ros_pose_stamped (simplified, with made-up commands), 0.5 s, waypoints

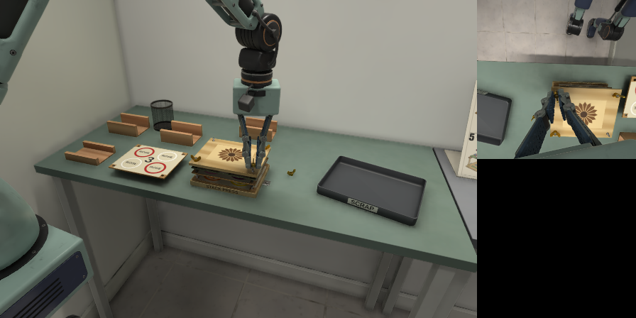R 483 -214 104, 0 0 -100, -40 92 0, 11. Base. Camera -114 -443 478, 79 35 -51, 41 -91 1
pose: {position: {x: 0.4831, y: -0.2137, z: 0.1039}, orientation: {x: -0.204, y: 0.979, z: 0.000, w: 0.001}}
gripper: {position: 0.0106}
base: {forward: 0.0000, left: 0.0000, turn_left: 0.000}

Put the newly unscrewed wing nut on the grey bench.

pose: {position: {x: 0.4931, y: -0.2476, z: 0.1189}, orientation: {x: -0.093, y: 0.996, z: -0.001, w: 0.000}}
gripper: {position: 0.0000}
